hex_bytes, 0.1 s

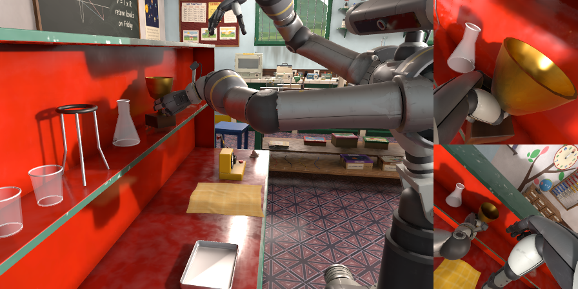R 33 -52 1030, 0 100 0, -99 0 17, 81, tips 13 -10 103, 18 89 104, 3 90 105, -11 90 102, -24 88 86. L -184 171 1018, -65 38 66, 65 -18 74, 0, tips 12 -38 102, 19 -43 104, 6 -44 104, -8 -36 47, -19 -35 43. Camera 1291, 0 28 96, 100 0 0

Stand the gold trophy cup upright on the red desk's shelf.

7FF8008008008008000008008008008008008008008008008008008008008008007E67F083A800800800FFF800800800800800800800800800800800800800800800
